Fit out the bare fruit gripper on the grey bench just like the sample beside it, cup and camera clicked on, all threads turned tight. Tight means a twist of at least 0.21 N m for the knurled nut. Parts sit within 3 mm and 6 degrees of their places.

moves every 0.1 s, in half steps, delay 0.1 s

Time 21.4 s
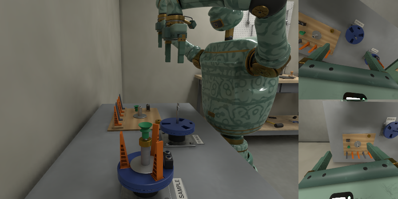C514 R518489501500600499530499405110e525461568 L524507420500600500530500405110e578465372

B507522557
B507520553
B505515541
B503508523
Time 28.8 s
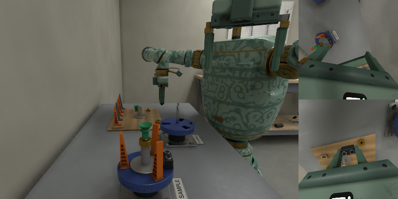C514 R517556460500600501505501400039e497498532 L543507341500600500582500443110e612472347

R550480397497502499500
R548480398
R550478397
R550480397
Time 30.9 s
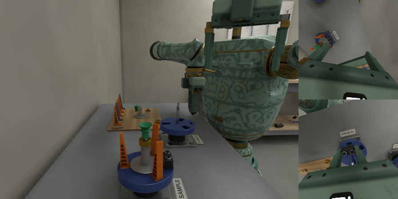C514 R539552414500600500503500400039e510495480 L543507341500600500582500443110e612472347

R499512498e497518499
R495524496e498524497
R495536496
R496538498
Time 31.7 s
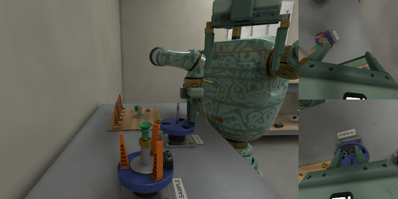C514 R538562413500600500503500400039e510503479 L543507341500600500582500443110e612472347

R501518502
R501524502
hold
R501524502
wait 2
R501514502
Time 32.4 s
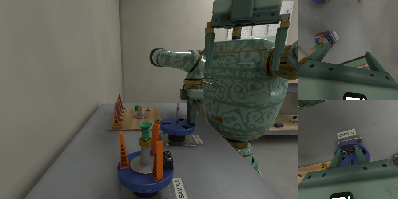C514 R538562413500600500503500400039e510503479 L543507341500600500582500443110e612472347

R501506502
R501500502
R501494502
hold
hold
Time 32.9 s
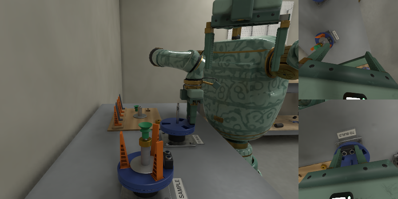C514 R538562413500600500503500400039e510503480 L543507341500600500582500443110e612472347

R503494501500500500511
hold
L501500502
hold
R498498501
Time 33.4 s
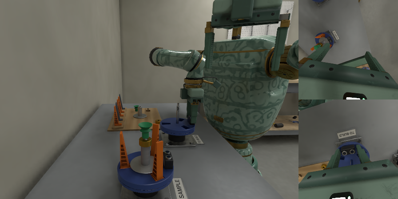C514 R538562413500600500503500400050e510502479 L543507341500600500582500443110e612472347

R498482501
R500462500
R500434500
R495414503500500500486
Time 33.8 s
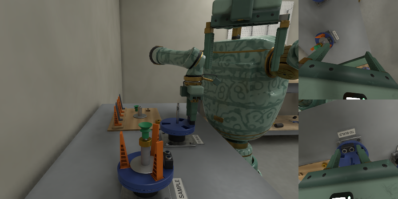C514 R538557413500600500503500400050e510497480 L543507341500600500582500443110e612472347

R471412513
R445428524
R418462534502498499500e476482550
R400494540
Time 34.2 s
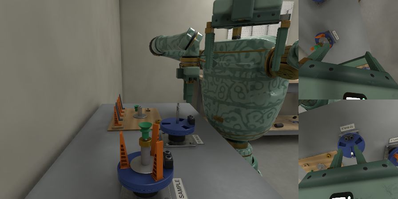C514 R530540416500600499503499400036e508488487 L543507341500600500582500443110e612472347

R394514541
R395516543
R395514543
R395514543501498502500
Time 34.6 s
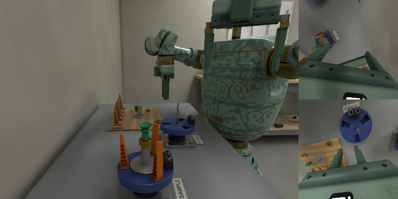C514 R508542425501600500504500400036e502490498 L543507341500600500582500443110e612472347

R395514543
R395514543
R395514543
R395514543498498501500
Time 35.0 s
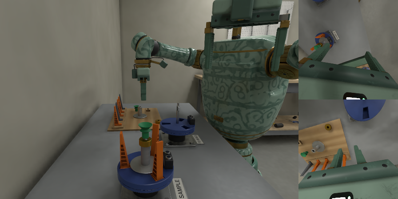C514 R486545434500600500505500400036e500491505 L543507341500600500582500443110e613472347

R400512540
R405514537
R426522529501500502500
R449528519
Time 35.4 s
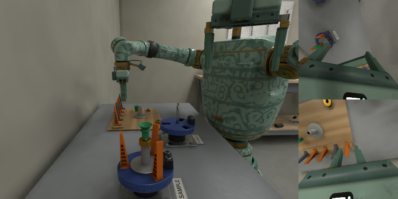C514 R465548442501600500506500400036e499494506 L543507341500600500582500443110e613472347

R474526511
R490520503
R498512501
hold
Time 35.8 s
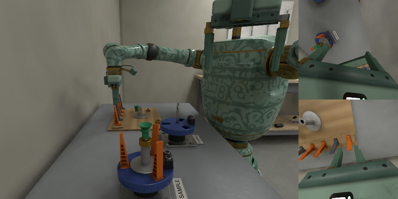C514 R460554444500600500506500400036e499496505 L543507341500600500582500443110e612472347

hold
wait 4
R503496501
hold
hold
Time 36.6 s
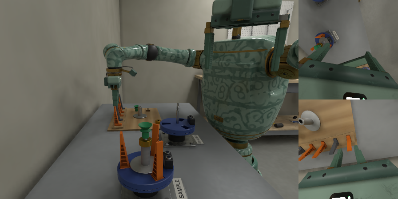C514 R460554444500600500506500400036e499496505 L543507341500600500582500443110e612472347

hold
R496510498
R492524495
R495542496
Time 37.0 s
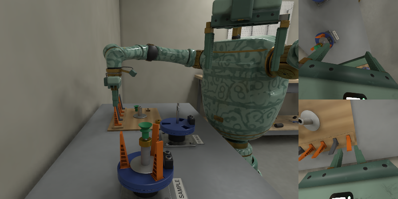C514 R459556444500600500506500400036e499498504 L543507341500600500582500443110e612472347

R499554498
R503552501
R503542501
R501528502
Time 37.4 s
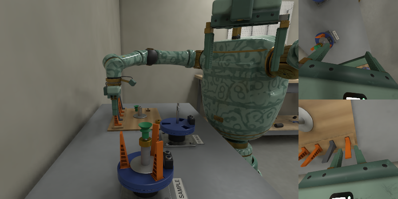C514 R459567444500600500506500400036e499504504 L543507341500600500582500443110e612472347

R500516500
hold
hold
R501500502500502500464
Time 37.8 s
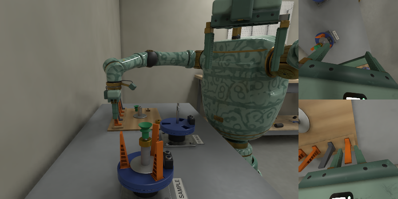C514 R459569443500600500506500400036e499505503 L543507341500600500582500443110e612472347

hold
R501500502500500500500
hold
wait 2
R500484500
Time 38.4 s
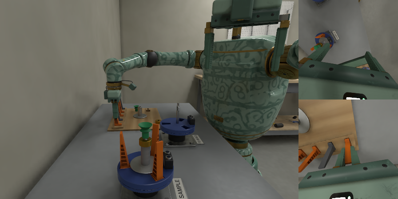C514 R459569444500600500506500400016e499505504 L543507341500600500582500443110e612472347

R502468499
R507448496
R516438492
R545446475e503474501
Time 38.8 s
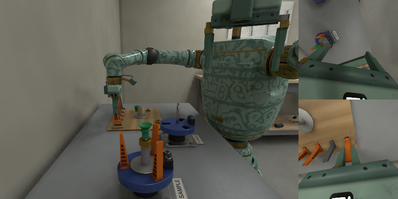C514 R461558442500600500506500400016e499499504 L543507341500600500582500443110e612472347

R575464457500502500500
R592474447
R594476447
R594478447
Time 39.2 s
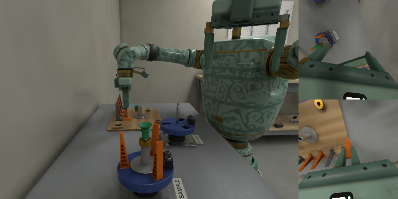C514 R478553433499600500505500400016e500496501 L543507341500600500582500443110e612472347

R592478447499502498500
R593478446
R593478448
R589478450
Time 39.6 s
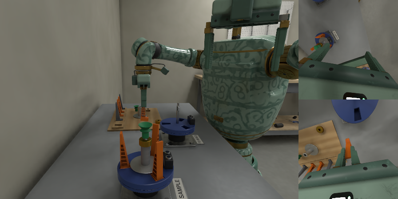C514 R497549421500600500504500400016e503493493 L543507341500600500582500443110e612472347

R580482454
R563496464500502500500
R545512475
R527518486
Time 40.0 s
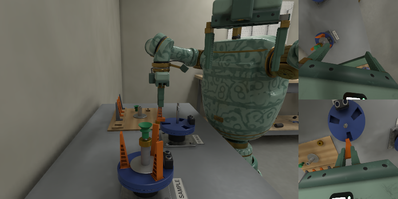C514 R510548413500600501503501400016e508492485 L543507341500600500582500443110e612472347

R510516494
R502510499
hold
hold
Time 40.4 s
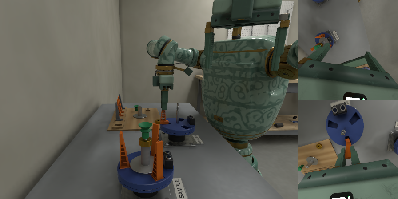C514 R512549412499600500503500400016e508493484 L543507341500600500582500443110e612472347

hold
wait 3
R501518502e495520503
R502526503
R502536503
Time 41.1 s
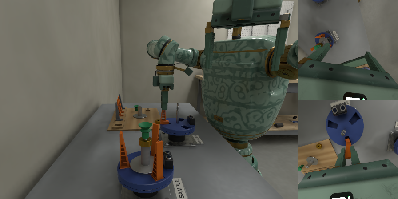C514 R512549412498600500503500400016e508494485 L543507341500600500582500443110e612472347

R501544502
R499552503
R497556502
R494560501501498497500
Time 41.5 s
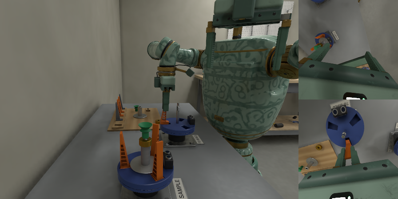C514 R513551412498600499503499400015e508495484 L544507341500600500582500443110e612472347

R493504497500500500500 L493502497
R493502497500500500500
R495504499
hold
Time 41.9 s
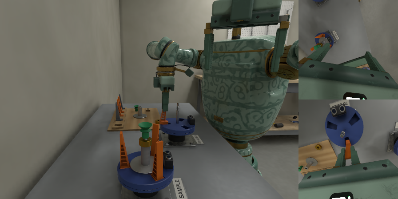C514 R512551412499600500503500400016e508495484 L543507341500600500582500443110e612472347

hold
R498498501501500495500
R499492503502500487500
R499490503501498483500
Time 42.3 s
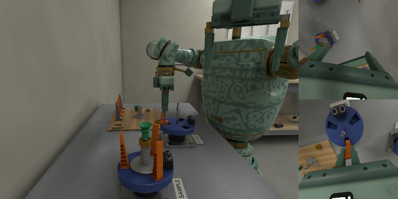C514 R512550412504600500503500400016e507495485 L543507341500600500582500443110e612472347

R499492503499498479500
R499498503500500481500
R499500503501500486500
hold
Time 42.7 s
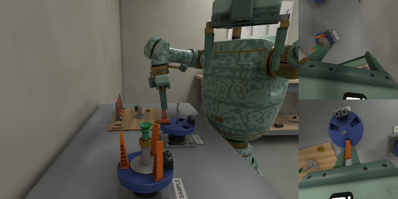C514 R512549412515599500503499400016e507497485 L543507341500600500582500443110e612472347

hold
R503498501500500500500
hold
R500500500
